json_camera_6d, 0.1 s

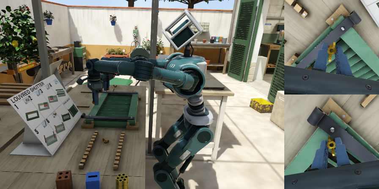R -271 -45 1537, -3 94 34, 61 -25 75, 17. L -256 42 1111, -3 94 34, -52 -30 80, 17. Base. Camera 569, 3 -94 -34
{"right": {"position": [-0.271, -0.045, 1.537], "rotation": [-0.788, -0.230, 0.571, 0.614, -0.251, 0.748], "gripper": 0.017}, "left": {"position": [-0.256, 0.042, 1.111], "rotation": [-0.856, 0.153, -0.494, -0.516, -0.300, 0.802], "gripper": 0.017}, "base": [0.000, 0.000, 0.000]}

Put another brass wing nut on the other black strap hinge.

{"right": {"position": [-0.271, -0.046, 1.536], "rotation": [-0.788, -0.229, 0.571, 0.615, -0.250, 0.748], "gripper": 0.000}, "left": {"position": [-0.274, 0.050, 1.128], "rotation": [-0.635, 0.238, -0.735, -0.772, -0.233, 0.592], "gripper": 0.000}, "base": [0.000, 0.000, 0.000]}
